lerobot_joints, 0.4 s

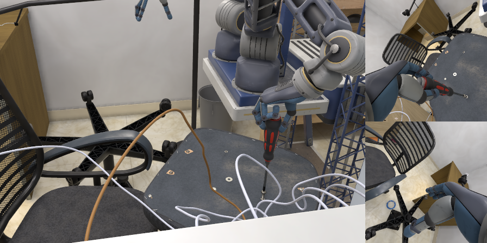R joints -19 -14 10 132 -29 32 50, 521 8 951, 0 0 -100, 100 0 0, 81, tips 13 -10 103, 18 89 104, 3 90 105, -11 90 102. L joints 61 38 -37 87 -131 -94 36, 337 580 869, 4 -2 -100, -80 60 -4, 21, tips 13 -20 104, 19 -53 105, 6 -55 105, -8 -36 47. Torso joints 359. Camera 650 1224 1289, -16 -84 -51, -98 18 1
{"right_j1.pos": -18.7, "right_j2.pos": -13.9, "right_j3.pos": 10.4, "right_j4.pos": 131.8, "right_j5.pos": -28.6, "right_j6.pos": 32.1, "right_j7.pos": 49.9, "right_grip.pos": 100, "right_thumb_x.pos": 12.5, "right_thumb_y.pos": -10.3, "right_thumb_z.pos": 103.3, "right_index_x.pos": 17.8, "right_index_y.pos": 89.0, "right_index_z.pos": 104.3, "right_middle_x.pos": 3.3, "right_middle_y.pos": 89.6, "right_middle_z.pos": 105.3, "right_ring_x.pos": -10.6, "right_ring_y.pos": 89.9, "right_ring_z.pos": 102.2, "left_j1.pos": 60.6, "left_j2.pos": 37.8, "left_j3.pos": -36.5, "left_j4.pos": 86.8, "left_j5.pos": -131.0, "left_j6.pos": -94.4, "left_j7.pos": 35.8, "left_grip.pos": 27, "left_thumb_x.pos": 13.3, "left_thumb_y.pos": -20.1, "left_thumb_z.pos": 104.3, "left_index_x.pos": 19.4, "left_index_y.pos": -53.4, "left_index_z.pos": 104.9, "left_middle_x.pos": 5.7, "left_middle_y.pos": -54.8, "left_middle_z.pos": 104.9, "left_ring_x.pos": -8.3, "left_ring_y.pos": -36.4, "left_ring_z.pos": 47.4, "t1.pos": 359.2}

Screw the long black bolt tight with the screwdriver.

{"right_j1.pos": -18.7, "right_j2.pos": -13.9, "right_j3.pos": 10.4, "right_j4.pos": 131.8, "right_j5.pos": -28.7, "right_j6.pos": 32.2, "right_j7.pos": 50.0, "right_grip.pos": 100, "right_thumb_x.pos": 12.5, "right_thumb_y.pos": -10.3, "right_thumb_z.pos": 103.3, "right_index_x.pos": 17.8, "right_index_y.pos": 89.0, "right_index_z.pos": 104.3, "right_middle_x.pos": 3.3, "right_middle_y.pos": 89.6, "right_middle_z.pos": 105.3, "right_ring_x.pos": -10.6, "right_ring_y.pos": 89.9, "right_ring_z.pos": 102.2, "left_j1.pos": 61.1, "left_j2.pos": 43.3, "left_j3.pos": -31.3, "left_j4.pos": 74.5, "left_j5.pos": -147.0, "left_j6.pos": -106.5, "left_j7.pos": 14.2, "left_grip.pos": 8, "left_thumb_x.pos": 14.2, "left_thumb_y.pos": -42.1, "left_thumb_z.pos": 97.3, "left_index_x.pos": 17.9, "left_index_y.pos": -46.1, "left_index_z.pos": 102.7, "left_middle_x.pos": 4.7, "left_middle_y.pos": -40.5, "left_middle_z.pos": 98.2, "left_ring_x.pos": -8.3, "left_ring_y.pos": -36.5, "left_ring_z.pos": 47.3, "t1.pos": 359.2}
